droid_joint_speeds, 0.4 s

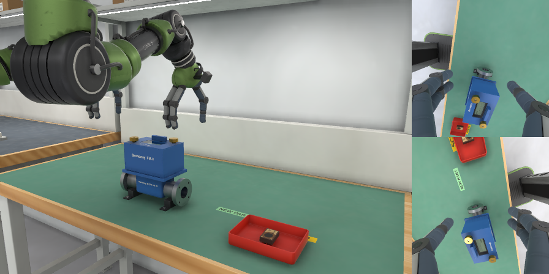R joints -6 -13 125 -15 -75 -158, 434 -212 276, 0 0 -100, -96 29 0, 97, tips 0 -57 145, 12 57 147, -12 57 147. L joints -21 -4 117 -15 -75 -158, 474 104 276, 0 0 -100, 100 4 0, 96, tips 0 57 145, 12 -56 147, -12 -56 147. Torso joints 837. Base. Camera -292 -606 404, 89 42 -21, 42 -91 0

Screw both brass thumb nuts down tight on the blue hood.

done
